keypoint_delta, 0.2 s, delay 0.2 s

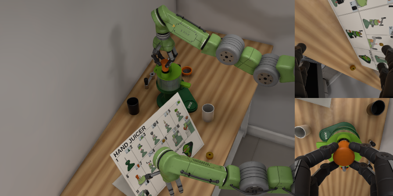R -19 1262 1371, 0 100 0, -90 0 43, 16, tips 19 -16 146, 18 16 146, -18 16 146, -18 -16 146. L -21 1384 855, 1 93 36, -32 -34 89, 126, tips 18 74 147, 18 -74 147, -18 -74 147, -18 74 147. Base. Camera 1572, -6 74 67, 100 8 0

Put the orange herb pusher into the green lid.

R501507499485500508512500496t500510496i501484493m501485494r501515495 L500500500 B500500500
